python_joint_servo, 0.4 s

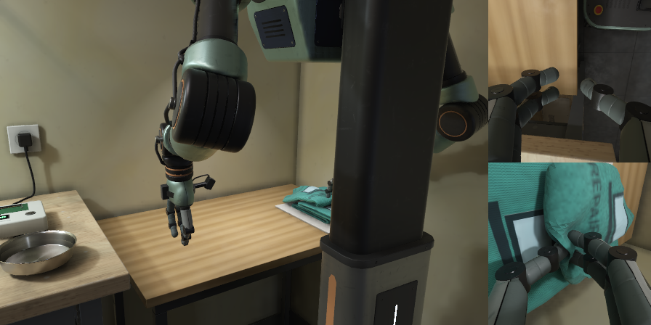R joints -23 20 89 29 -24 -13, 408 -345 78, 66 6 -74, 74 7 67, 0, tips 0 -8 145, 12 5 148, -12 4 147. L joints -45 18 125 15 -71 10, 208 276 142, 14 -5 -99, -99 1 -14, 22, tips 0 20 145, 12 -19 147, -12 -19 146. Torso joints 909. Base. Camera -589 538 520, 86 -45 -24, -47 -88 1
right.servo_j([-0.409, 0.345, 1.546, 0.510, -0.416, -0.225])
right.gripper.move(0.000)
right.move_thumb(0.000, -0.008, 0.145)
right.move_index(0.012, 0.005, 0.148)
right.move_middle(-0.012, 0.004, 0.147)
left.servo_j([-0.787, 0.322, 2.186, 0.259, -1.232, 0.170])
left.gripper.move(0.022)
left.move_thumb(0.000, 0.020, 0.145)
left.move_index(0.012, -0.019, 0.147)
left.move_middle(-0.012, -0.019, 0.146)
torso.move(0.909)
base.move(0.000, 0.000, 0.000)

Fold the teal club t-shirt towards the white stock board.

right.servo_j([-0.513, 0.371, 1.595, 0.516, -0.356, -0.203])
right.move_thumb(0.000, 0.019, 0.127)
right.move_index(0.012, -0.020, 0.134)
right.move_middle(-0.012, -0.017, 0.134)
left.gripper.move(0.023)
left.move_thumb(0.000, 0.021, 0.145)
left.move_index(0.012, -0.020, 0.147)
